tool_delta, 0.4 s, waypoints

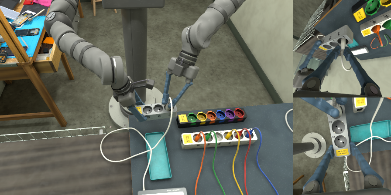R -14 662 441, 35 94 4, 11 0 -99, 49. L 89 611 447, -32 82 -48, 78 -6 -62, 11. Camera 1575, 1 79 61, 100 -1 0

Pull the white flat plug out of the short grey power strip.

R502499500500499499490 L497501495499500500489
